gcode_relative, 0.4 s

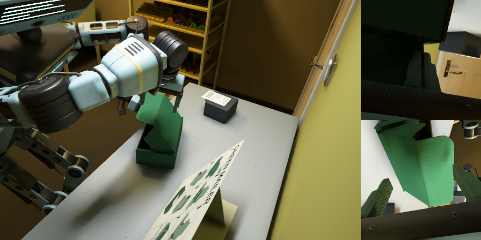R 560 -86 234, -15 18 -97, -99 1 16, 94. L 546 69 99, 92 -4 -40, 4 100 0, 2. Base. Camera 659 -756 705, -3 79 -62, 99 10 7

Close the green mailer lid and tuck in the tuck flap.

T1 G91 G1 X4.9 Y29.6 Z-35.4 A-8.0 B1.7 C0.9 S104.1
T2 G91 G1 X0.0 Y0.0 Z0.0 A0.0 B0.0 C0.0 S0.0
